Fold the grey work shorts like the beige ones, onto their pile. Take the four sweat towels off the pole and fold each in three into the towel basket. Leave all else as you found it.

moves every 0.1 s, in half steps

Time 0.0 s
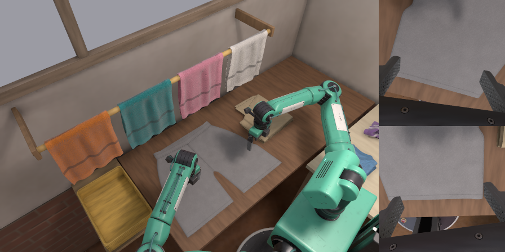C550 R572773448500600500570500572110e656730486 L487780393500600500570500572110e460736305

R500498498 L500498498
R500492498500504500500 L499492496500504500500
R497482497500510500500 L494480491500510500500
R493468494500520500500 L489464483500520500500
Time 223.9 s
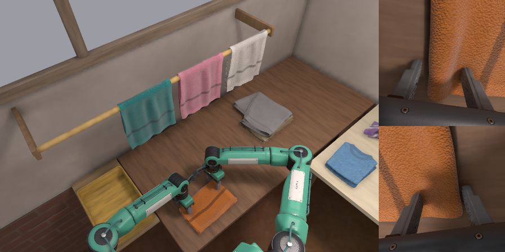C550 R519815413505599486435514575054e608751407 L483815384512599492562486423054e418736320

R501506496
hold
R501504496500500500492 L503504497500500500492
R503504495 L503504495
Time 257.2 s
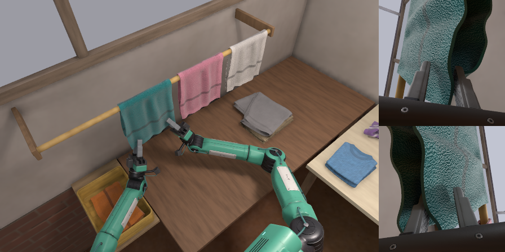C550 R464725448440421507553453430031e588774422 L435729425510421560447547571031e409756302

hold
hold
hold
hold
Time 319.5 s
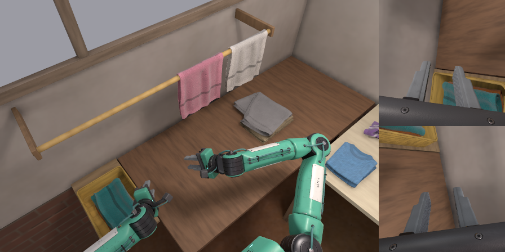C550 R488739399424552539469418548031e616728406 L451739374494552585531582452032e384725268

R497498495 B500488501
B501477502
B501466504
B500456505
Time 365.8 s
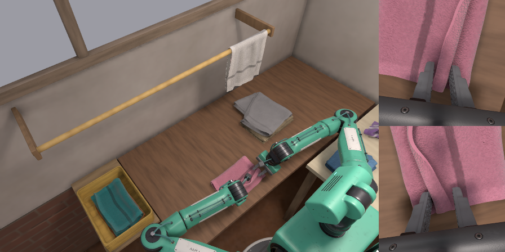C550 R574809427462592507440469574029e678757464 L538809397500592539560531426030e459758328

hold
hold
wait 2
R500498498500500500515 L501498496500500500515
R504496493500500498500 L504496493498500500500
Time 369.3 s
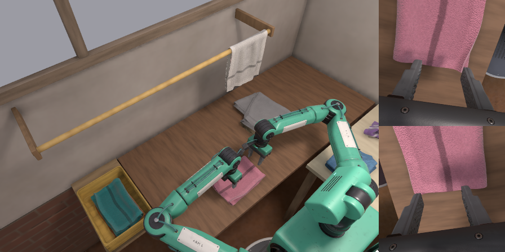C550 R569788433494600493437502577052e660743467 L533788404508600504563498423054e463744338

R469486538498500491500e467488501 L466486536492500498500e506490511
R477490530499500494503 L476492528494500499500
R488494516 L487494514
hold
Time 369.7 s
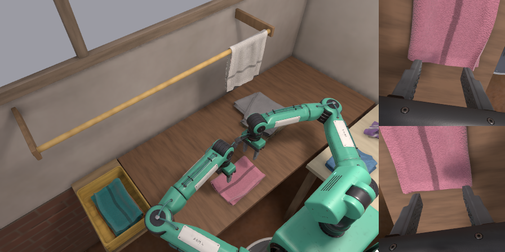C550 R564786439498600492437505577055e655741467 L529786409509600500563494423054e464743340

R500498498
hold
hold
hold
R497506503498500500500 L497506505
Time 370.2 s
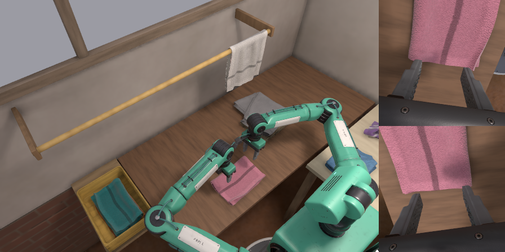C550 R564786439498600492437505577055e655741467 L529786409509600500564495423054e464743340

R494514509 L494514511498502500500
R489526514498500498500 L488526518497502497500
R486532517498500498500 L485532521497502497500
R486536516497500497500 L486536519497502497500
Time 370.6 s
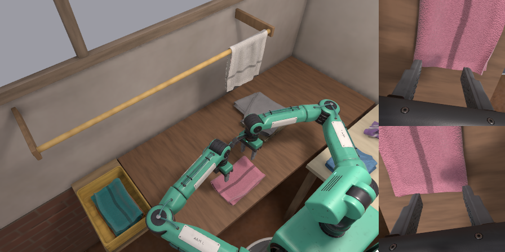C550 R562792442500600490437507577055e653744468 L526792413510599498563492422054e465746341

R489536514497500497500 L488536518
R492538510497498495500 L489538514498502500500
R494538511 L489538512496502499500
R494538507498500498500 L494538509497502497500
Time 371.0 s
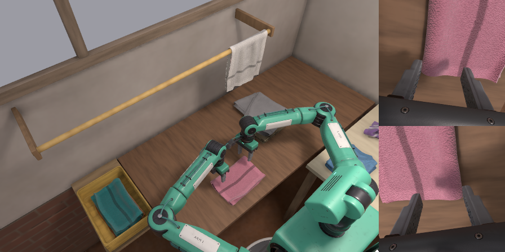C550 R560800445502599488436511576055e650748468 L523800416511599495561489422054e466751343

R497538505497500497500e486516499 L496538507497502497500
R498538502e486512499 L497538503
R498538500498498498500 L498538500498502500500e503518503
R500532498e496520499 L500532498e502514500
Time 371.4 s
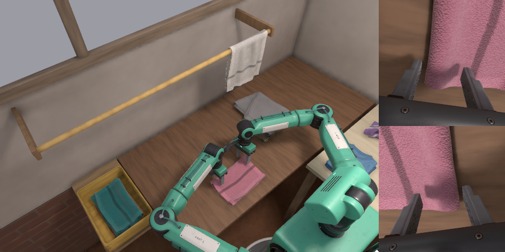C550 R559808445505599486436514576055e649751468 L523809418512599493560487421054e466756343

R500522498e498520500 L500522498e502510500
R502514498e498512500 L502514498e502508502
hold
hold
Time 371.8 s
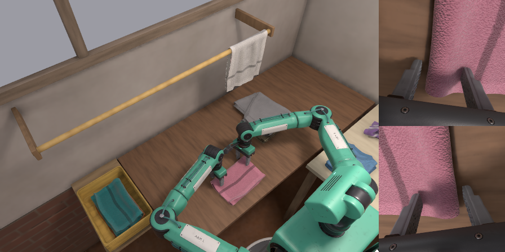C550 R559812445505599486436514576055e649753467 L523812418512599493560487421054e467756344

hold
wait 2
R500500498 L500500498
R500504498 L501504496
R501506496 L501506496
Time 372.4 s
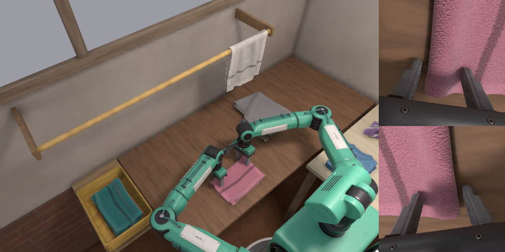C550 R559813445505599486436514576055e649753467 L523812417512599492560487421054e467757344

R501506496 L500506498
R501506496 L502506498
R500508498 L502506498
R502508498 L502506498
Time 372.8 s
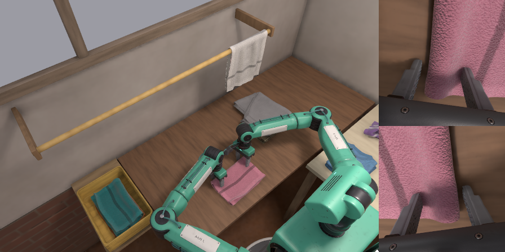C550 R559814445505599485436514576055e649754467 L523814417512599492560487421054e467757344

R502506498 L500506498
R501506496 L503506497
R501508496
R501508496 L502504498
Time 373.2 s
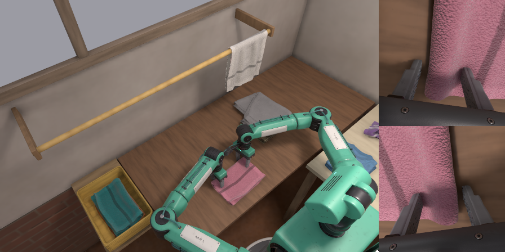C550 R560815445505599486436514576055e649755467 L523815417512599492560487421054e467758344

hold
R503506497500500500491 L503504497500500500492
R503506495 L503502495
R506504493500500500488 L503502495500500500493
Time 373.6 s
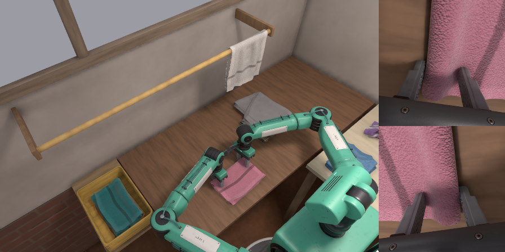C550 R560815444505599486436514575040e649755467 L524815417512599492560486421040e467758344

R506504493 L506502493
R506506493500502500490 L506504493500500500491
R506504491500500500490 L506504491
R506506493500500500496 L504504493502500500496
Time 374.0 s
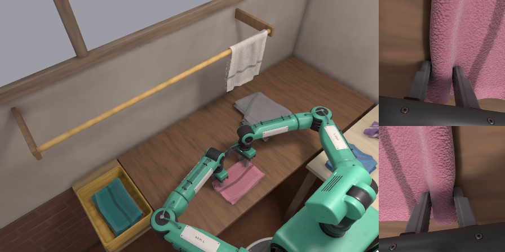C550 R561815443505599486436514576028e649755467 L525815416513599492560486421027e467758343

R506506493 L506504493
R506506493500500500491 L506504493500500500493
R508504491 L506504491
R508506493500500500495 L504506491500500500491
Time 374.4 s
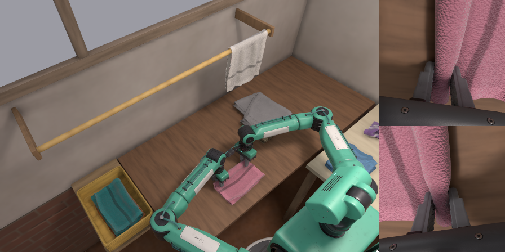C550 R562815442505599485436514576016e650755467 L525815415512599492560486421018e466758343

R508506491 L504504491
R506504491500500500492 L506504489500500500491
R508504493 L506506489
R508506493500500500494 L504506491498500500492
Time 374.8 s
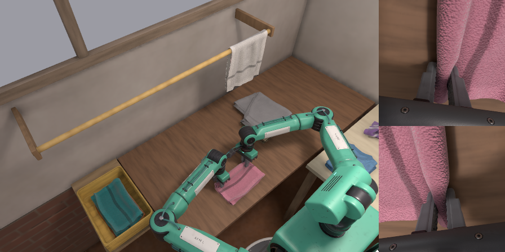C550 R563815441504599486436514576010e651755467 L526815414512599493560487421015e466758342

R508506491500500500494 L504504491498500500492
R506506491500500498495 L504504491500500500493
R505506495500500498495 L502506492500500500493
R503506497500500500495 L501506496498500500493
